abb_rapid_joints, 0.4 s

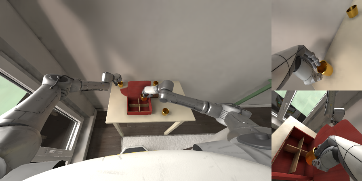R joints 26 49 -54 116 41 -46 -5, 552 -147 142, 19 -1 -98, 40 91 6, 0, tips 17 43 134, 26 59 135, 7 58 135, -11 47 60. L joints 66 30 -107 60 20 -16 73, 789 109 92, 17 8 -98, -81 57 -10, 21, tips 15 -32 134, 25 -70 135, 7 -70 135, -11 -43 71. Torso joints 901. Base. Head -6 53. Camera 133 -8 799, 60 -6 -80, -10 -99 0
T_ROB_R: MoveAbsJ [26.0,48.7,-54.4,116.0,41.4,-46.4,-4.9], vmax, fine, tool0;
T_ROB_R: g_MoveTo 0.0;
T_ROB_R: Set_thumb [17.3,43.0,133.7];
T_ROB_R: Set_index [26.0,58.9,135.3];
T_ROB_R: Set_middle [7.0,58.2,135.0];
T_ROB_R: Set_ring [-10.8,46.9,60.1];
T_ROB_L: MoveAbsJ [65.8,29.9,-106.6,60.2,20.4,-15.7,73.3], vmax, fine, tool0;
T_ROB_L: g_MoveTo 21.5;
T_ROB_L: Set_thumb [15.5,-31.9,134.1];
T_ROB_L: Set_index [25.3,-69.5,135.1];
T_ROB_L: Set_middle [6.7,-69.6,135.4];
T_ROB_L: Set_ring [-10.7,-43.3,71.0];
Set_torso [900.7];
Set_base [0.0,0.0,0.0];
Set_head [-5.8,52.6];

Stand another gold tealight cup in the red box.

T_ROB_R: MoveAbsJ [26.1,48.2,-54.4,115.6,41.3,-46.0,-5.0], vmax, fine, tool0;
T_ROB_R: Set_thumb [18.3,68.9,121.7];
T_ROB_R: Set_index [22.7,45.1,129.3];
T_ROB_R: Set_middle [5.7,45.4,128.1];
T_ROB_R: Set_ring [-10.8,47.0,60.1];
T_ROB_L: MoveAbsJ [65.8,29.0,-106.7,58.6,20.7,-15.2,72.9], vmax, fine, tool0;
T_ROB_L: Set_thumb [15.2,-32.0,134.1];
T_ROB_L: Set_index [25.3,-69.2,135.1];
T_ROB_L: Set_middle [6.7,-70.2,134.8];
T_ROB_L: Set_ring [-10.7,-43.3,70.3];
Set_base [0.1,-0.1,0.0];
